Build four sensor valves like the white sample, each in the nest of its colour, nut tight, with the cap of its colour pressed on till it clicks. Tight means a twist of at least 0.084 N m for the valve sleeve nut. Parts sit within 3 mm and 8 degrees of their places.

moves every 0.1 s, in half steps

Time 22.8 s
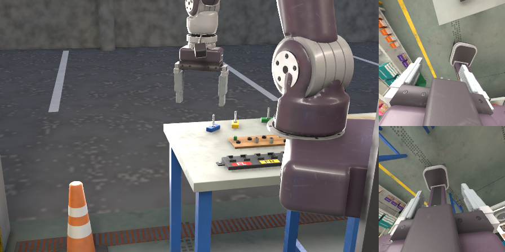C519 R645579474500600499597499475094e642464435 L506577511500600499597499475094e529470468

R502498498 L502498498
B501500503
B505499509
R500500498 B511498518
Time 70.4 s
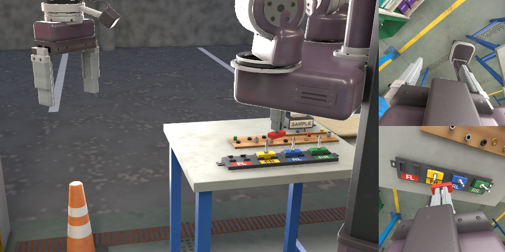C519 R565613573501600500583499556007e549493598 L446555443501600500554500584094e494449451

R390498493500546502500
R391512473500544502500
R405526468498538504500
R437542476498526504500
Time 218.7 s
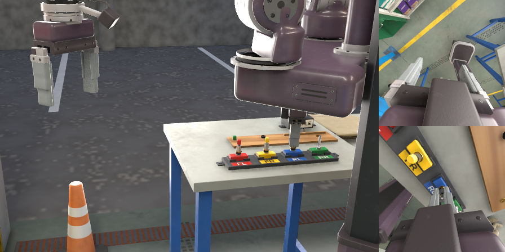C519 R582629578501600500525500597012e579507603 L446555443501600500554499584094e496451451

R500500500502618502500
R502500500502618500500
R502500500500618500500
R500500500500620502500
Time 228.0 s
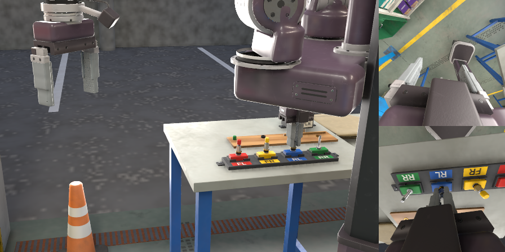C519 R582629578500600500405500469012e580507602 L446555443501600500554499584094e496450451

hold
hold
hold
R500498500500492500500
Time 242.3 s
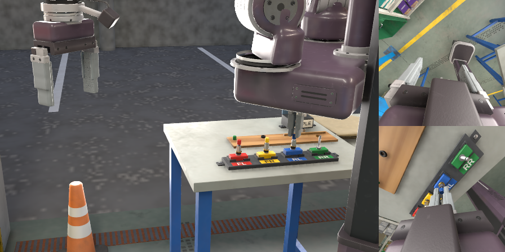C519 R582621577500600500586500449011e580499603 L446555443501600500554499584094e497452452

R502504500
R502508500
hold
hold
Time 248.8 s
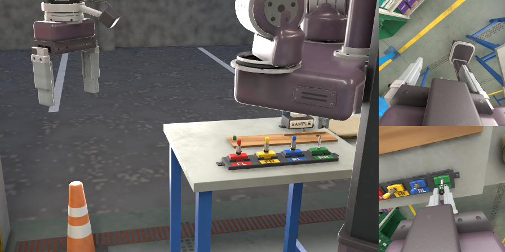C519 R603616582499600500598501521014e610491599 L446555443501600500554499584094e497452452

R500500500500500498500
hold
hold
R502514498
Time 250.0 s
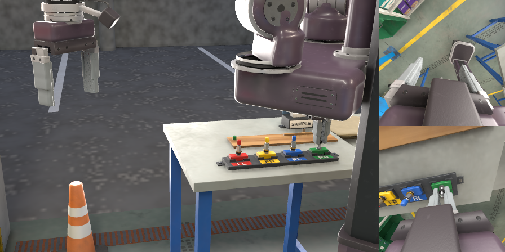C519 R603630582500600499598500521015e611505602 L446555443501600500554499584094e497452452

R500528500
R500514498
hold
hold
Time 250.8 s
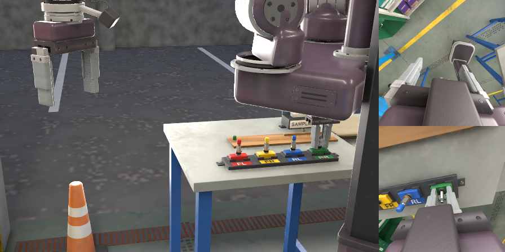C519 R604632582500600499598500521024e611509602 L446555443501600500554500584094e497452452

hold
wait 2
R500486500
R500466500
R502438508
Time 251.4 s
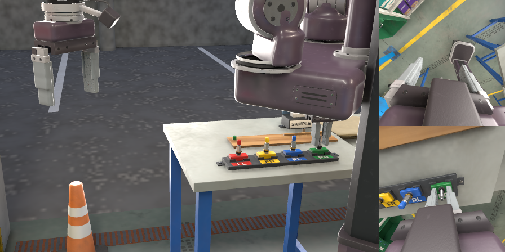C519 R604629582500600499598500521024e611505602 L446555443501600500554500584094e497452452

R507424522
R515448556
R524484589
R529514609
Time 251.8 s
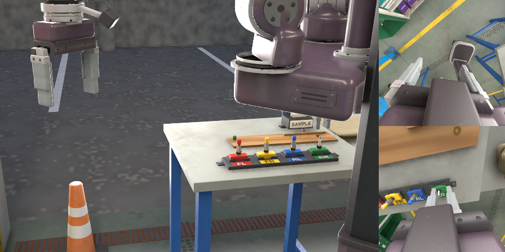C519 R607619593500600499598500521024e609493601 L446555442501600500554499584094e497452452

R531528611
R529532603
R526530595502498500500
R524526577e500538512 Le500498500
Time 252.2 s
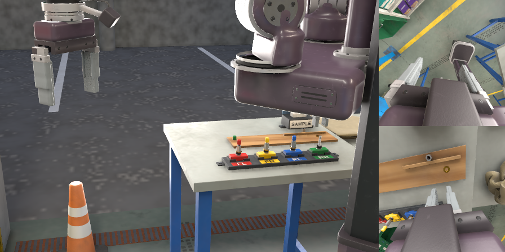C519 R613626615499600499598501521024e609499607 L446555443501600500554500584094e497452452

R519524558
R509520532
R502518512
R502510502
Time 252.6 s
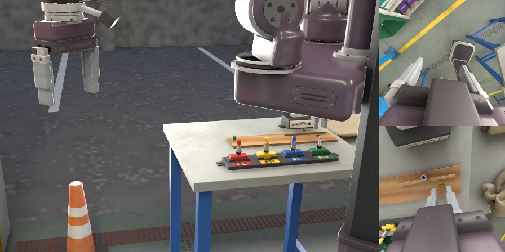C519 R615631624500600499598500522024e609506608 L446555443501600500554500584094e497452452

hold
hold
hold
R500516496
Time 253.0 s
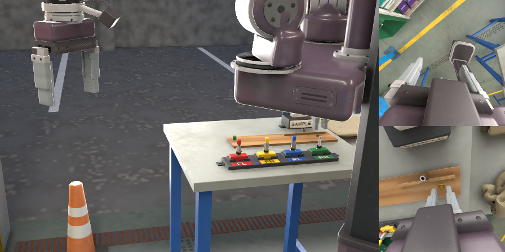C519 R616632624500600500598500522024e609506608 L446555443501600500554500584094e497452452

R498532496
R500536496
R500528498
R500514498
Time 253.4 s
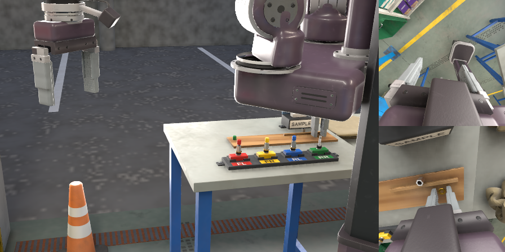C519 R616639623500600499598500522024e609513609 L446555443501600500554500584094e497452452

hold
R500500498
hold
R500500498500498500476
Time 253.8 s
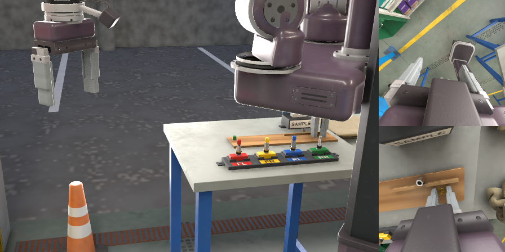C519 R616639623500600500598500522024e609514609 L446555443501600500554500584094e497452452

hold
hold
hold
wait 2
R500480498
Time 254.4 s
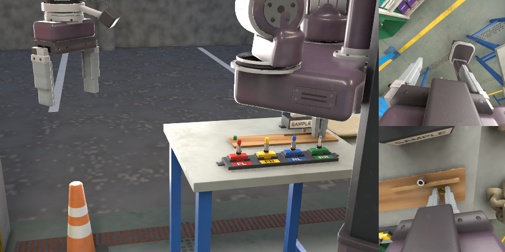C519 R615639623500600499597500522018e609514609 L446555443501600500554500584094e497452452

R500460494
R493436470
R484422440
R474428409500502502500e499420480 Le500502500
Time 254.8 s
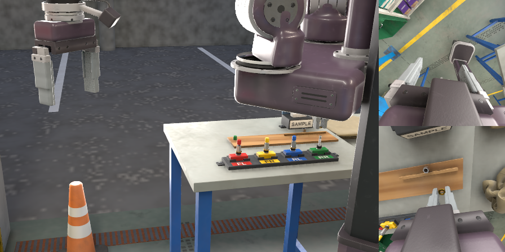C519 R614627618500600500597500523018e609501606 L446555443501600500554500584094e497452452

R467448387e501442480 Le500504500
R467460379
R469464383
R471470399
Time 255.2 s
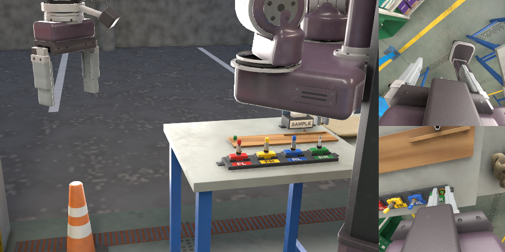C519 R607617594500600501598500522018e609490601 L446555443501600500554500584094e497452452

R476478419
R485496450500502500500
R493512478
R498514492
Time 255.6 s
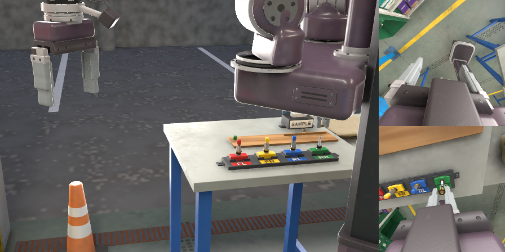C519 R603616582499600501598500521018e610491599 L446555442501600500554499584094e497452452

hold
hold
hold
R502512496498500498500e500500498 Le494494498
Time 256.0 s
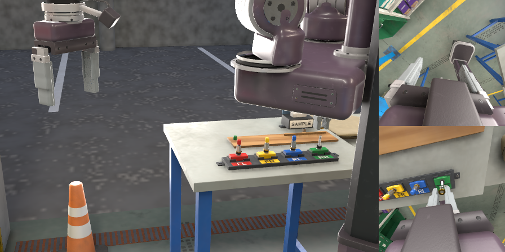C519 R603617582499600501598500521018e610492599 L446555443501600500554500584094e497452452

R504526496e502528510 Le494496498
R502526498498500498500
R502522500
R500520500
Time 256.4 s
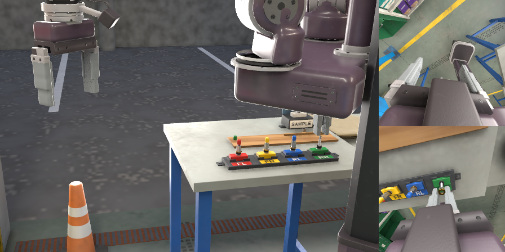C519 R604622582500600499598500521018e610498601 L446555443501600500554499584094e497452452

R500522498
R500526498
R500530500
R500528498
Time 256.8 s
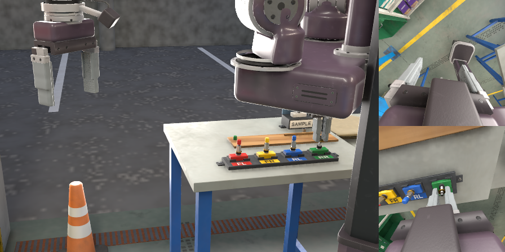C519 R603628582500600499598500521018e611504602 L446555443501600500554499584094e497452452

R502524498
R502514500
hold
hold
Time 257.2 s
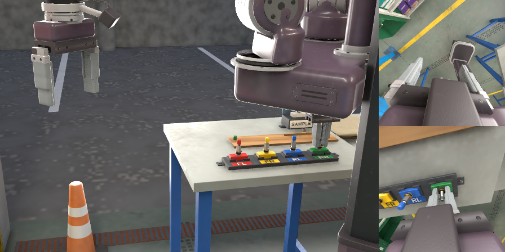C519 R604631582500600499598500521018e611507602 L446555443501600500554500584094e497452452

R500498498500500500510
R500498498500500500506
hold
R500500500
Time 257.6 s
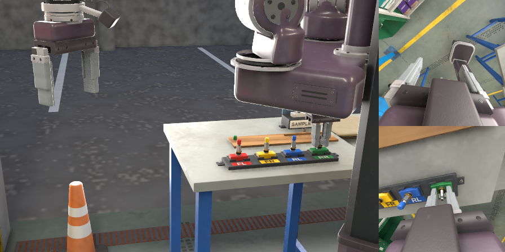C519 R604631582501600499598500521024e611507602 L446555443501600500554500584094e497452452

hold
hold
hold
R500480500
R498464508500498500500
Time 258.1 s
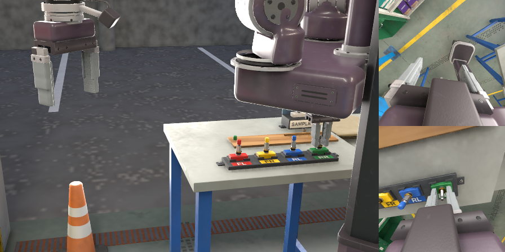C519 R604630582501600499598500521024e611506602 L446555443501600500554500584094e497452452

R487466544500490500500
R474480585500482500500
R473498615500476502500
R481510625500474502500
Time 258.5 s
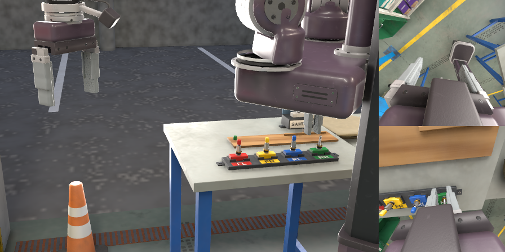C519 R600626597501600499595500532024e601499606 L446555442501600500554499584094e497452452

R497514616500476502500
R509512604502480502500e495516528 Le500502500
R514510588502482502500
R513508558502488500500
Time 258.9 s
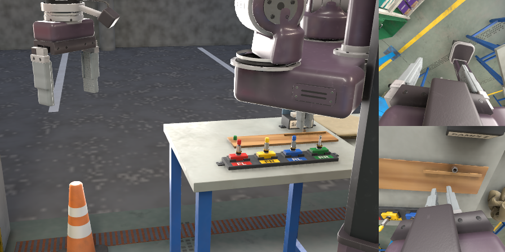C519 R600629620500600499589501546024e598502612 L446555443501600500554500584094e497452452

R511504538502492500500
R511502530502494500500
R511502530502494500500
R511502528502494500500
